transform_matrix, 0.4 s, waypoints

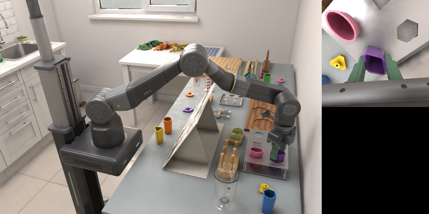R 774 96 941, -1 -1 -100, 57 82 -1, 35. Base. Camera 695 -865 1685, -34 80 -50, 93 36 -6
matrix: -0.824 0.567 -0.005 0.774 0.567 0.824 -0.007 0.096 0.000 -0.009 -1.000 0.941; gripper: 0.035
base: 0.000 0.000 0.000

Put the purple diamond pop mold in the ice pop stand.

matrix: -0.824 0.567 -0.004 0.775 0.567 0.824 -0.006 0.096 -0.001 -0.007 -1.000 0.933; gripper: 0.000
